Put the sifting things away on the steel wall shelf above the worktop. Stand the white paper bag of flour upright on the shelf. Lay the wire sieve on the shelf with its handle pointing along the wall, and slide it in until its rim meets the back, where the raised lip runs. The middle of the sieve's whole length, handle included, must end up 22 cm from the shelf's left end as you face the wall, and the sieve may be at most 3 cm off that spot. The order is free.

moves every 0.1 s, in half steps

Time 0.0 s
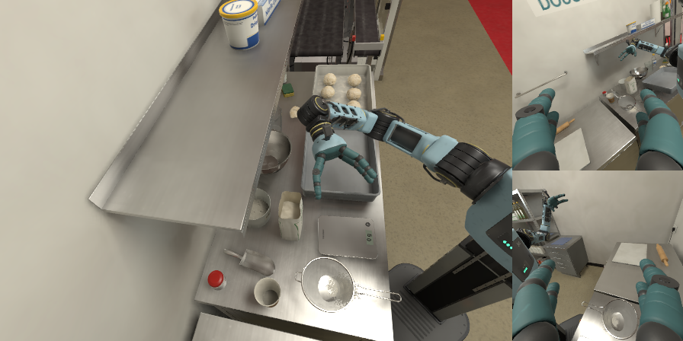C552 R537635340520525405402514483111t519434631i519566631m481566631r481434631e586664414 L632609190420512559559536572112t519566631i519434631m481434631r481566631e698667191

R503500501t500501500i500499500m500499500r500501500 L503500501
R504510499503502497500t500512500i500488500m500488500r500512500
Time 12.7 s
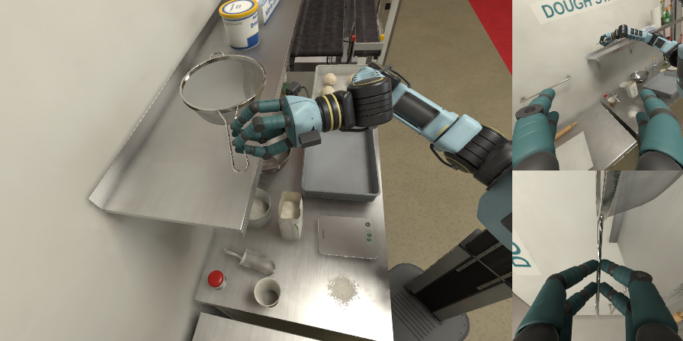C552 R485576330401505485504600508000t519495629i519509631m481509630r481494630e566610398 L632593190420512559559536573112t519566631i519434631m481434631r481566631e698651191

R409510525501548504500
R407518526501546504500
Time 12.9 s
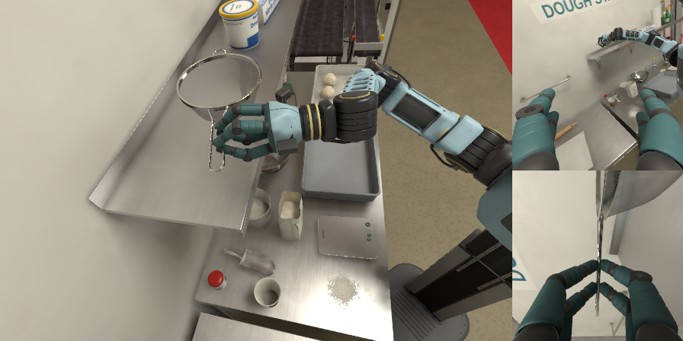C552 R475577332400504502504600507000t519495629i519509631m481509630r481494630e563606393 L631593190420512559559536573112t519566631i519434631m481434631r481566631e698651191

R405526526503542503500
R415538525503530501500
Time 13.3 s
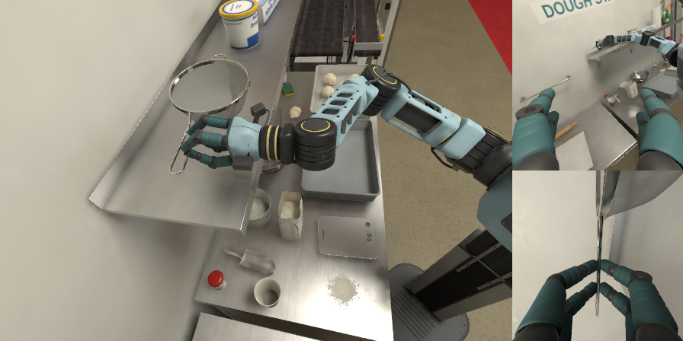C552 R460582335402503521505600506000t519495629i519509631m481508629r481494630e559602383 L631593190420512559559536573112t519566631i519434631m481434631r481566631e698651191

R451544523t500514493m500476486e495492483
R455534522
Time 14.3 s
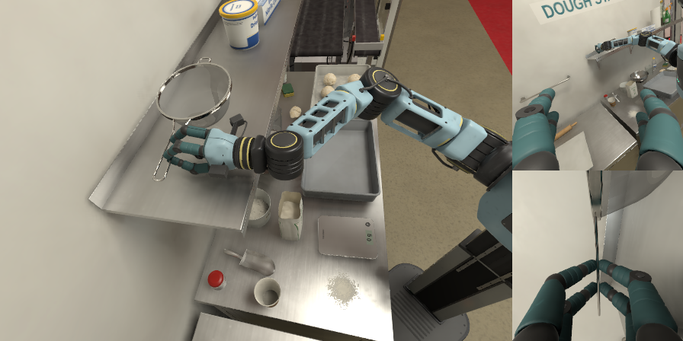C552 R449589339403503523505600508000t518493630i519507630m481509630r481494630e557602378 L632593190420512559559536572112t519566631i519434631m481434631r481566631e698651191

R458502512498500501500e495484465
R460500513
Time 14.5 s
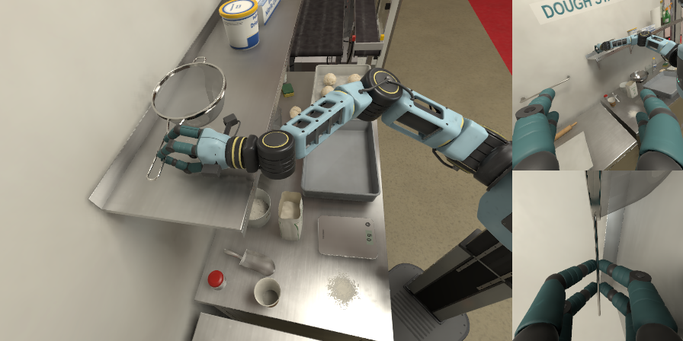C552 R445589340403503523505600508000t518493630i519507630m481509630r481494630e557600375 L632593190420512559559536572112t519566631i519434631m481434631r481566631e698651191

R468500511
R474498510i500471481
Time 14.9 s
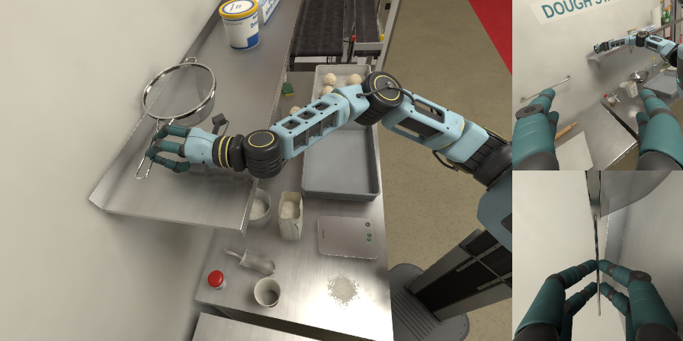C552 R440589341403503523505600507000t518493630i519507630m481509630r481494630e556600371 L632593190420512559559536573112t519566631i519434631m481434631r481566631e698651191

R486500508
hold
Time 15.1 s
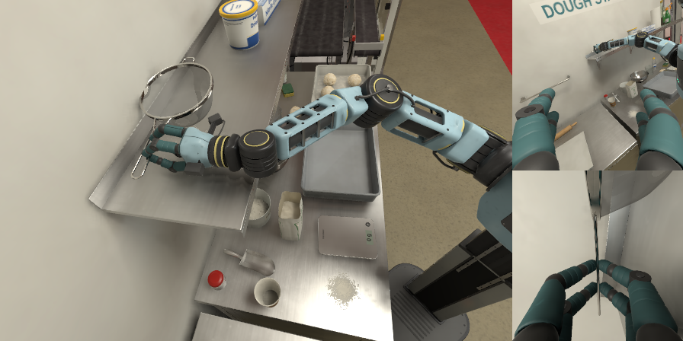C552 R437589342403503523505600507000t518493630i519507630m481509630r481494630e555600370 L632593190420512559559536572112t519566631i519434631m481434631r481566631e698651191

hold
hold
R498500505t500513494i500478487m500481490r500523486
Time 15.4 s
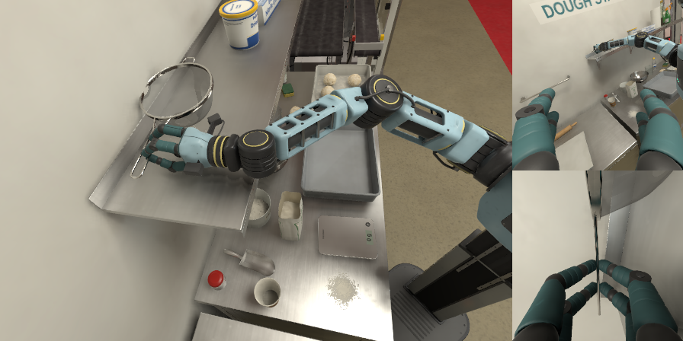C552 R437589342403503524504600507000t518493630i519507630m481509630r481494630e555600370 L632593190420512559559536572112t519566631i519434631m481434631r481566631e698651191

R495502504t500504498i500492496m500493497r500508496
R497502503t500499500i500501500m500501500r500499500
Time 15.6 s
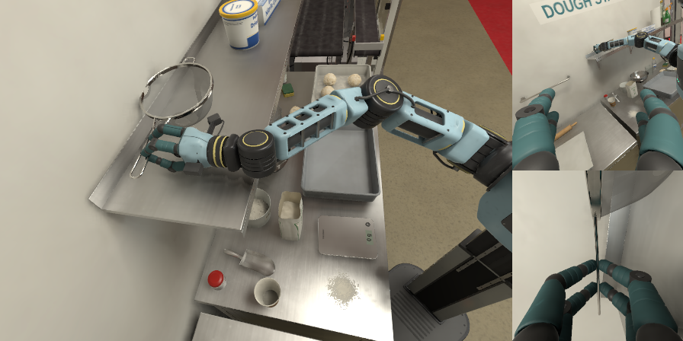C552 R437589342403503524504600507000t518493630i519508630m481509630r481494630e555600369 L632593190420512559559536572112t519566631i519434631m481434631r481566631e698651191

R505500502t500497500i500503500m500503500r500497500
R520498501t500495500i500505500m500504500r500495500
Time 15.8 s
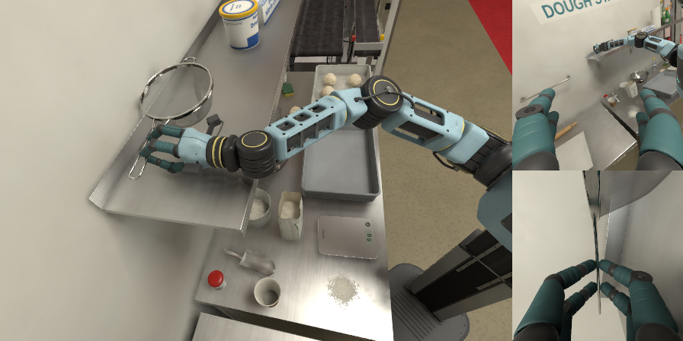C552 R437589342403503523505600507003t518490630i519510631m481512630r481492631e555600369 L632593190420512559559536572112t519566631i519434631m481434631r481566631e698651191

R537496496499500498500t500488500i500512500m500511500r500486500
R558492490r500488500
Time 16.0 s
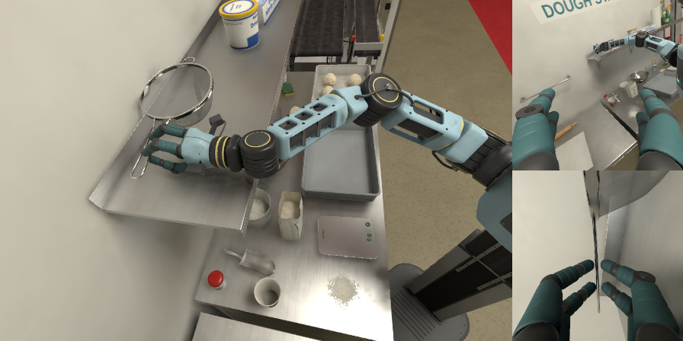C552 R439589341403503523505600507011t518486630i519514630m481515630r481488631e556600372 L631593190420512559559536572112t519566631i519434631m481434631r481566631e698651191

R580486486t500493501i500507501m500506501
R600480480499500496500
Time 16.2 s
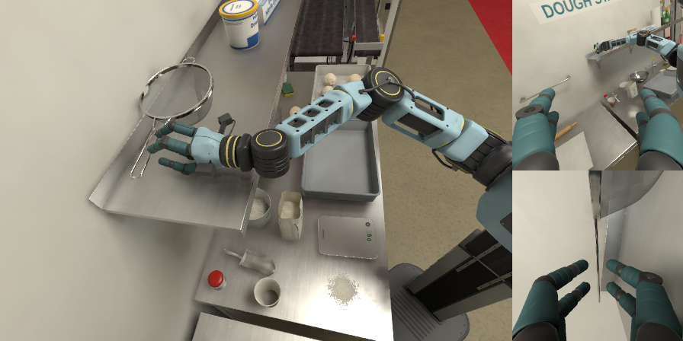C552 R445588340403503523505600507024t518479630i519520631m481521631r481480631e558599375 L632593190420512559559536572112t519566631i519434631m481434631r481566631e698651191

R612476478499500492500
R612474478497500488500
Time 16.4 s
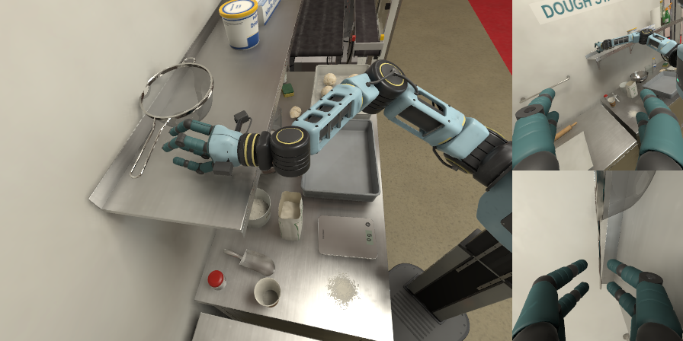C552 R452587338403504523506600506025t518479631i519521631m481521631r481479631e560597380 L632593190420512559559536572112t519566631i519434631m481434631r481566631e698651191

R605472478496500484500e522484524
R591474481495502483500
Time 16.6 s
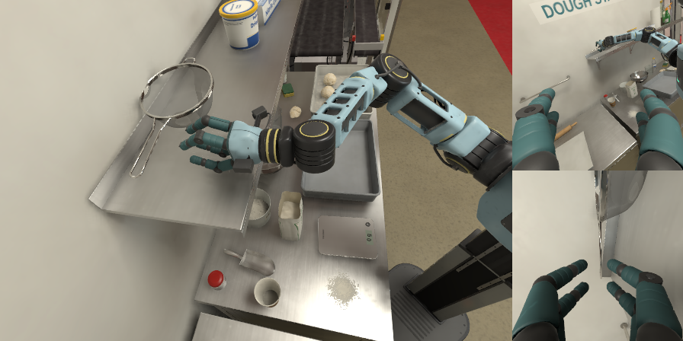C552 R464584336403509523510599505026t518479631i519521631m481521631r481479631e563596383 L632593190420512559559536572112t519566631i519434631m481434631r481566631e698651191

R575478483497502482500
R548486490
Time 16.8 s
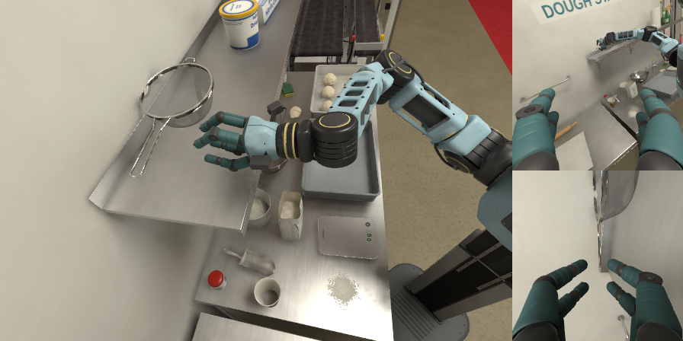C552 R469582334404513523514599504025t518479631i519521631m481521631r481479631e564594384 L632593190420512559559536572112t519566631i519434631m481434631r481566631e698651191

R525492497499500492500
hold
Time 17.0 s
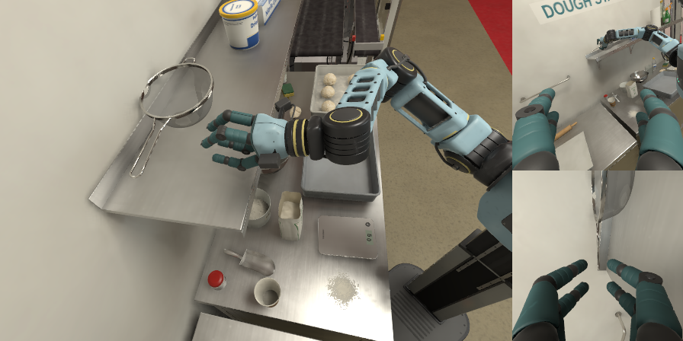C552 R473581333404517523518598504025t518479631i519521631m481521631r481479631e565593383 L632593190420512559559536572112t519566631i519434631m481434631r481566631e698651191

hold
hold
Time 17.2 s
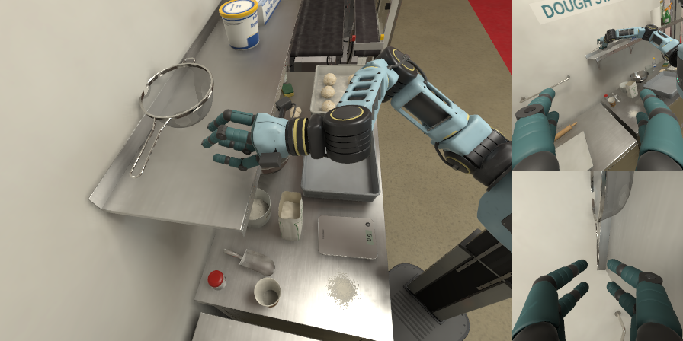C552 R474581333404518523519598504025t518479631i519521631m481521631r481479631e565593383 L632593190420512559559536572112t519566631i519434631m481434631r481566631e698651191

hold
hold
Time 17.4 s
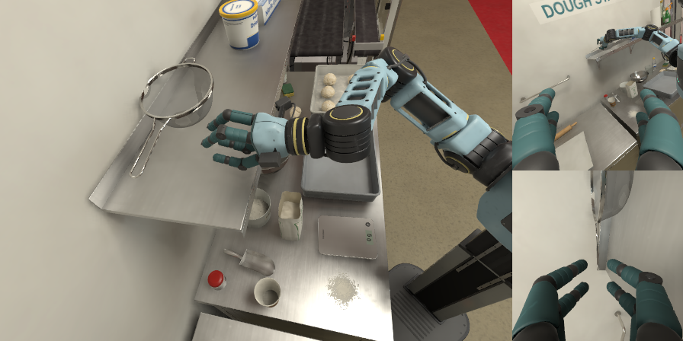C552 R473581333404518523519598504025t518479631i519521631m481521631r481479631e565593383 L632593190420512559559536572112t519566631i519434631m481434631r481566631e698651191

R505498502
hold
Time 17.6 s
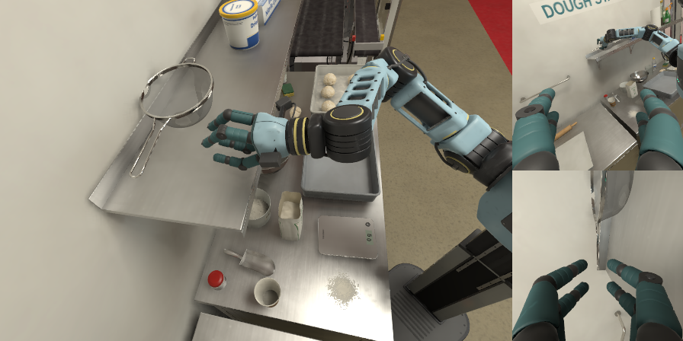C552 R474581333404518523519598504025t518479631i519521631m481521631r481479631e565593383 L632593190420512559559536572112t519566631i519434631m481434631r481566631e698651191

hold
hold
R523488515496498495500t500494500i500506500m500506500r500494501
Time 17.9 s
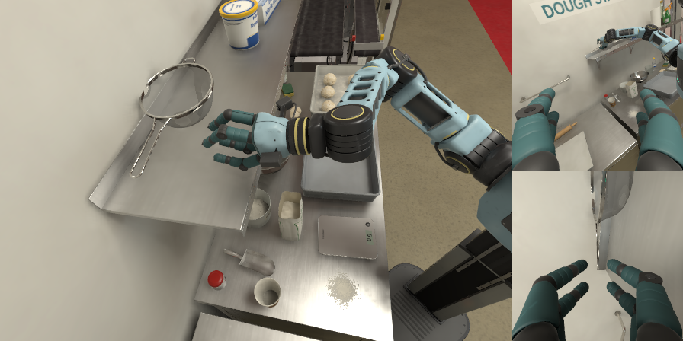C552 R474581333404518523519598504025t518479631i519521631m481521631r481479631e565593384 L632593190420512559559536572112t519566631i519434631m481434631r481566631e698651191

R547480527489496489500t500482500i500518500m500518500r500482501
R578478540482490481500t500472500i500529500m500529500r500471501
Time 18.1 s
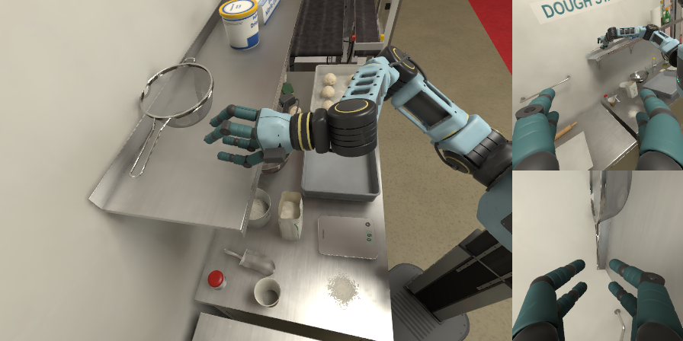C552 R475580334404519522520598503031t518476631i519523632m481524631r481476631e566593386 L631593190420512559559536572112t519566631i519434631m481434631r481566631e698651191

R601486549478486476500t500465500i500536500m500536500r500464500
R610508551476480473500t500474500i500528500r500472500
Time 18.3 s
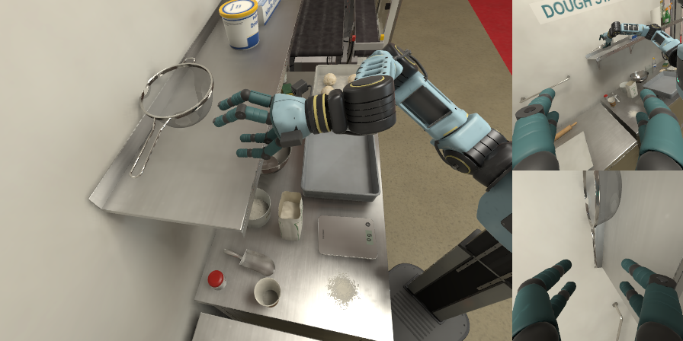C552 R485578338405528516527596497079t518451632i519546633m481547632r481454633e569595391 L632593190420512559559536572112t519566631i519434631m481434631r481566631e698651191

R612532551476474471500i500520499m500519499r500480499e521574576
R603560543476470471500t500493499
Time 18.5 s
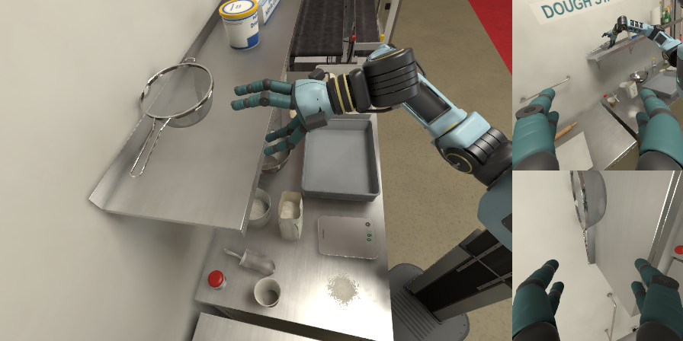C552 R495580342407536507535593492108t518437632i519562632m481561632r481438632e571601398 L632593190420512559559536572112t519566631i519434631m481434631r481566631e698651191

R594582538476470473500m500505499r500496499
R583600532477470475500
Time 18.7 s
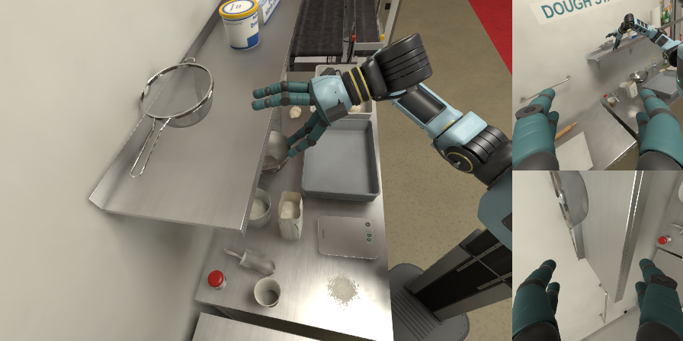C552 R503587345410543496543590489111t518435631i519566632m481565631r481434632e573610404 L632593190420512559559536572112t519566631i519434631m481434631r481566631e698651191

R578610530475472475500
R569618527474472478500
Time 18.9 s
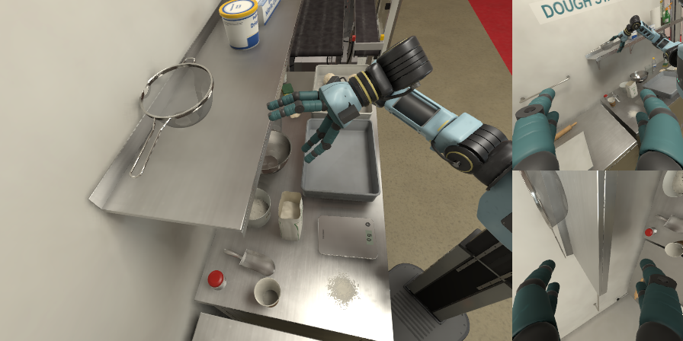C552 R510596347414548485550586487111t518434631i519566632m481566631r481434631e574622409 L631593190420512559559536572112t519566631i519434631m481434631r481566631e698651191

R558624529472476479500
R543628533468478478500e542674498
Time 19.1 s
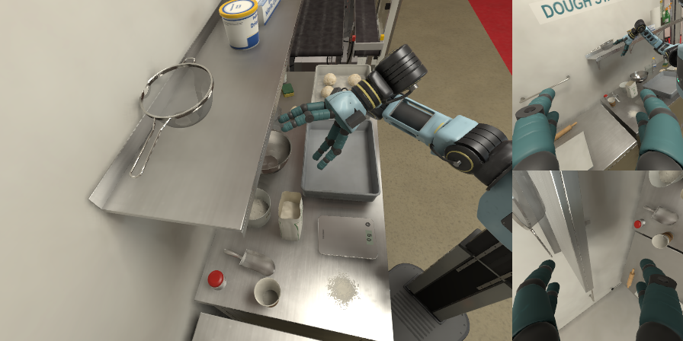C552 R515607349418551474556582484111t518434631i519566632m481566631r481434631e576637410 L632593190420512559559536572112t519566631i519434631m481434631r481566631e698651191

R529632536466482479500
R512632542462484479500
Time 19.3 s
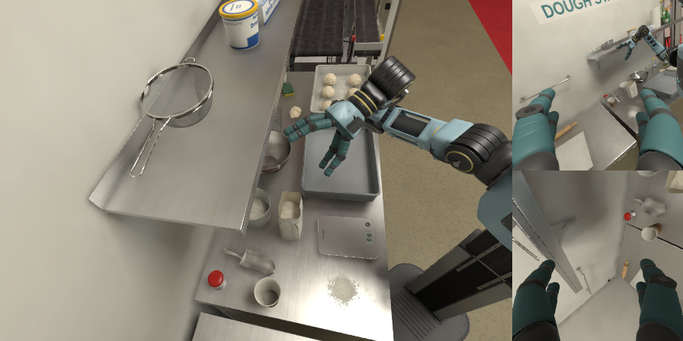C552 R518618352423552464561576480111t518434631i519566632m481566631r481434631e581653409 L632593190420512559559536572112t519566631i519434631m481434631r481566631e698651191

R504630548462486479500
R495628553460488475500
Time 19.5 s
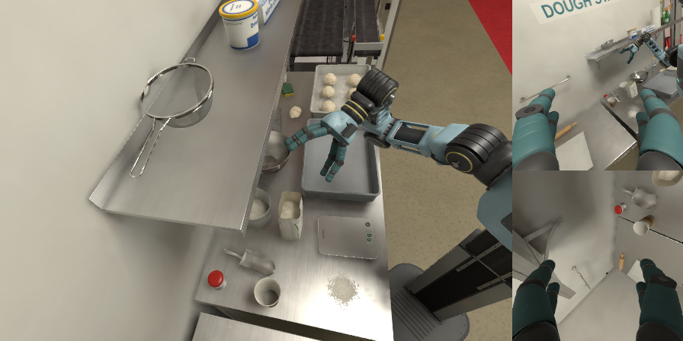C552 R518629356428552454567570474111t518434631i519566632m481566631r481434631e587667405 L632593190420512559559536572112t519566631i519434631m481434631r481566631e698651191

R489626560462488474500
R485624562466486473500
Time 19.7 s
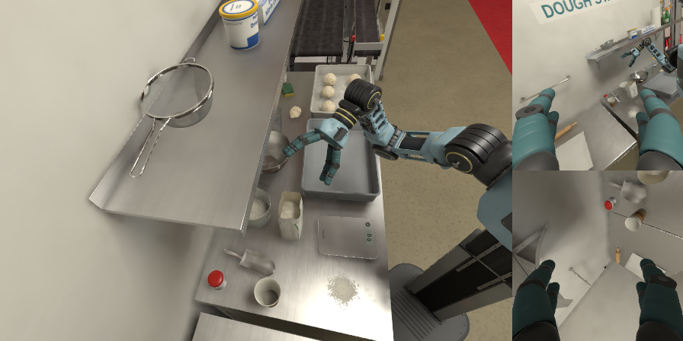C552 R518638359432551448571563470111t518434631i519566632m481566631r481434631e594676400 L632593190420512559559536572112t519566631i519434631m481434631r481566631e698651191

R482622565469486471500
R481622566472484468500
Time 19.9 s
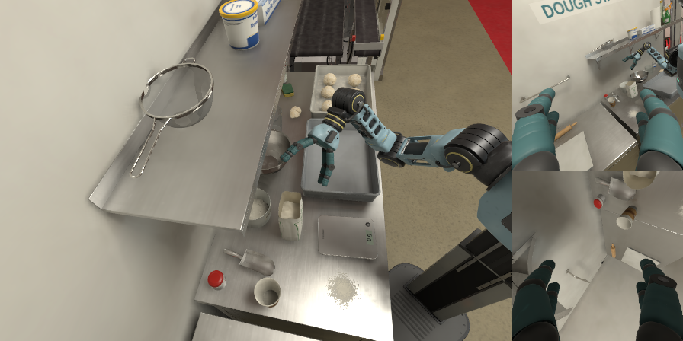C552 R516648364439550439577554467111t518434631i519566632m481566631r481434631e598681397 L632593190420512559559536572112t519566631i519434631m481434631r481566631e698651191

R481622567474484465500
R481622567475484465500
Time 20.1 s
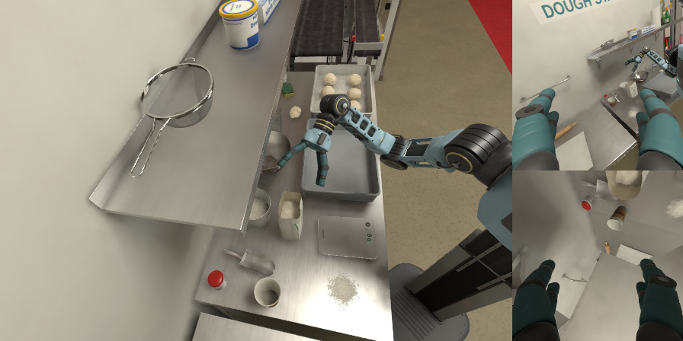C552 R514662371449550430585540467111t518434631i519566632m481566631r481434631e600682396 L632593190420512559559536572112t519566631i519434631m481434631r481566631e698651191

R481620566480484465500
R479620562482484464500
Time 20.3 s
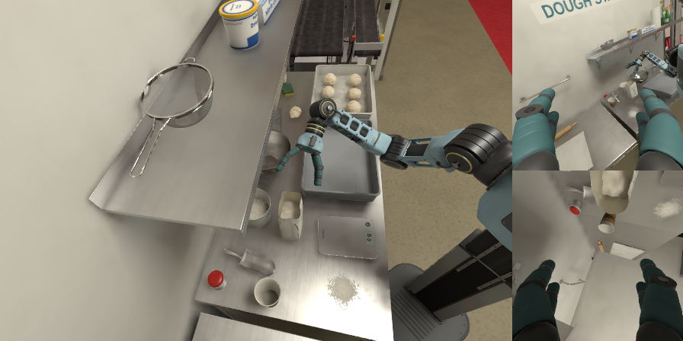C552 R513672376459550424591529469111t518434631i519566632m481566631r481434631e599682397 L632593190420512559559536572112t519566631i519434631m481434631r481566631e698651191

R480618559486484465500
R482612552489486468500e460454529
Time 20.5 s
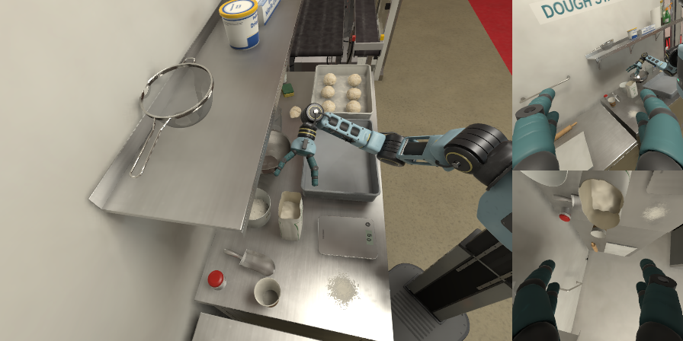C552 R511683381468549419595517473111t518434631i519566632m481566631r481434631e596679398 L632593190420512559559536572112t519566631i519434631m481434631r481566631e698651191

R483602543493488471500
R488584529498492477500
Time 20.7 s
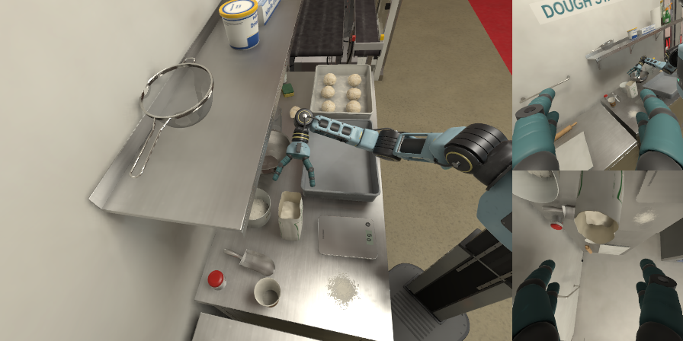C552 R509692385477549416597508477111t518434631i519566632m481566631r481434631e592675401 L631593190420512559559536572112t519566631i519434631m481434631r481566631e698651191

R491568514500494483500
R496542506
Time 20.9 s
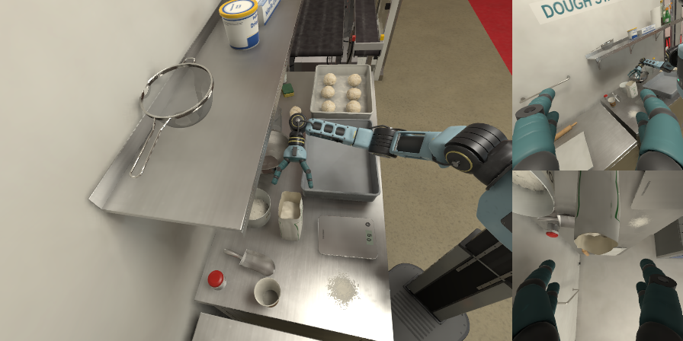C552 R509697386481549415598503479111t518434631i519566632m481566631r481434631e588673401 L631593190420512559559536572112t519566631i519434631m481434631r481566631e698651191

hold
hold
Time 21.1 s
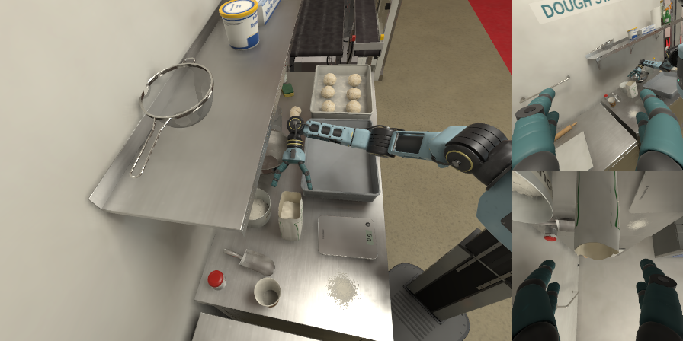C552 R508701387483550415598500480111t518434631i519566632m481566631r481434631e587672401 L631593190420512559559536572112t519566631i519434631m481434631r481566631e698651191

hold
hold
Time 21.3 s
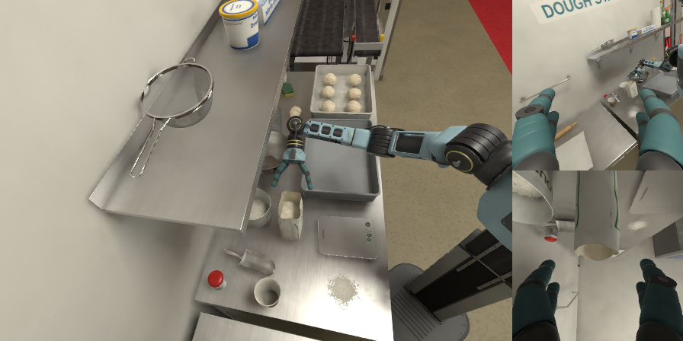C552 R508701387483550415598500480111t518434631i519566632m481566631r481434631e587672401 L632593190420512559559536572112t519566631i519434631m481434631r481566631e698651191

hold
hold
R501500497
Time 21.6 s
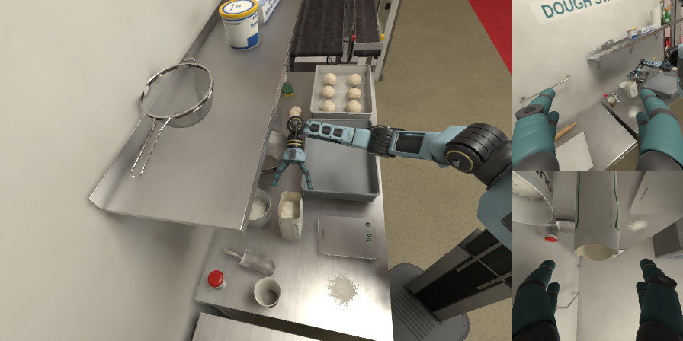C552 R508701387483550415598500480111t518434631i519566632m481566631r481434631e587672401 L631593190420512559559536572112t519566631i519434631m481434631r481566631e698651191

R501500497
R501500497
